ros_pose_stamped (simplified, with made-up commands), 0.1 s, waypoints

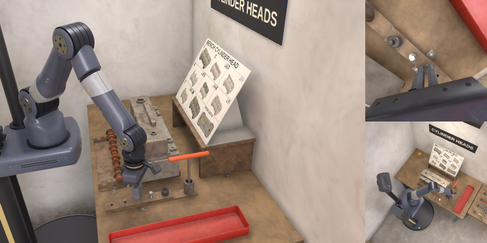R 351 -352 18, 0 0 -100, -50 -87 0, 11. Base. Camera 261 -1239 793, 24 84 -49, 96 -28 -1
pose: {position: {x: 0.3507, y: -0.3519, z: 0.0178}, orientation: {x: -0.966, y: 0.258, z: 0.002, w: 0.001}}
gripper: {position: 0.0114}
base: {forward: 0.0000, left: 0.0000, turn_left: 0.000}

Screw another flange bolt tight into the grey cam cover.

pose: {position: {x: 0.3512, y: -0.3520, z: 0.0421}, orientation: {x: -0.966, y: 0.258, z: 0.002, w: 0.001}}
gripper: {position: 0.0004}
base: {forward: 0.0001, left: 0.0008, turn_left: 0.000}
